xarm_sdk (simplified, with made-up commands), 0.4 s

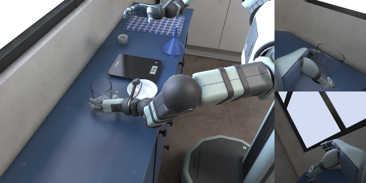R 541 -39 1066, 1 100 -2, 96 0 29, 81, tips 13 -10 103, 18 89 104, 3 90 105, -11 90 102. L 616 195 840, 68 -67 -31, -70 -71 -1, 81, tips 13 12 102, 18 -92 103, 3 -91 104, -10 -92 101. Camera 292 802 1482, 22 -71 -68, -96 -29 -1
right.set_servo_cartesian([541.2, -39.5, 1066.4, 94.4, -73.4, 175.2])
right.set_gripper_position(850)
right.move_thumb(12.5, -10.3, 103.3)
right.move_index(17.8, 89.0, 104.3)
right.move_middle(3.3, 89.6, 105.3)
right.move_ring(-10.6, 89.9, 102.2)
left.set_servo_cartesian([615.9, 195.0, 839.8, -178.7, -71.8, -45.9])
left.set_gripper_position(850)
left.move_thumb(12.9, 12.5, 101.8)
left.move_index(17.6, -91.6, 102.8)
left.move_middle(3.3, -91.4, 103.9)
left.move_ring(-10.5, -91.6, 101.0)

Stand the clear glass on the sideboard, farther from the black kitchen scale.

right.set_servo_cartesian([541.2, -39.6, 1066.3, 94.4, -73.3, 175.2])
left.set_servo_cartesian([615.9, 195.0, 840.0, -178.6, -71.8, -45.9])
left.set_gripper_position(599)
left.move_thumb(12.8, 1.4, 104.0)
left.move_index(17.6, -78.6, 105.1)
left.move_middle(3.4, -74.9, 105.4)
left.move_ring(-10.4, -77.9, 101.6)
